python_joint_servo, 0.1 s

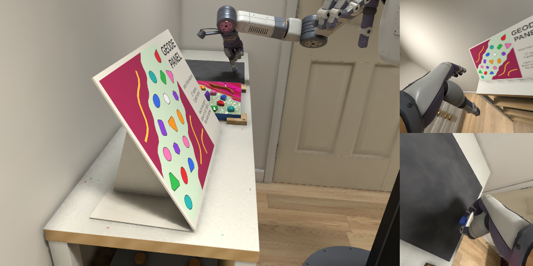R joints -28 52 41 95 24 -114 79, 207 -684 894, -23 21 -95, -42 -90 -10, 14, tips 15 26 124, 15 65 125, 6 45 63, -10 42 56, -22 42 51. L joints 126 17 -97 143 -113 99 -54, 380 21 1162, 35 0 -94, -94 -2 -35, 96, tips 15 12 123, 21 -106 124, 4 -106 125, -13 -107 122, -28 -104 102. Torso joints 740. Base. Camera 832 470 1257, -34 -82 -45, -93 37 2
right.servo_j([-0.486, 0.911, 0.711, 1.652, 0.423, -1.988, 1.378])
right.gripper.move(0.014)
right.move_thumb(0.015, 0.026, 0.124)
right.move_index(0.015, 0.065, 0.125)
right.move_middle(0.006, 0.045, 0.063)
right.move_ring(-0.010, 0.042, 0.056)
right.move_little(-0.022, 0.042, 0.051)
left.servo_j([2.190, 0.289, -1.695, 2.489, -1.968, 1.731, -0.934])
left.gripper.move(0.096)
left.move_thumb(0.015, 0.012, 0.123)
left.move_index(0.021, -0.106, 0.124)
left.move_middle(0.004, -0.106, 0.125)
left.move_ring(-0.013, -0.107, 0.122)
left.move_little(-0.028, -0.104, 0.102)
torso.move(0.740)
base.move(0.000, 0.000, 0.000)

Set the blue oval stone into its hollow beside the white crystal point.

right.servo_j([-0.472, 1.004, 0.612, 1.573, 0.519, -1.993, 1.377])
right.gripper.move(0.000)
right.move_thumb(0.016, 0.038, 0.122)
right.move_index(0.016, 0.054, 0.122)
right.move_ring(-0.010, 0.044, 0.055)
right.move_little(-0.021, 0.042, 0.051)
left.servo_j([2.189, 0.287, -1.697, 2.488, -1.969, 1.731, -0.933])
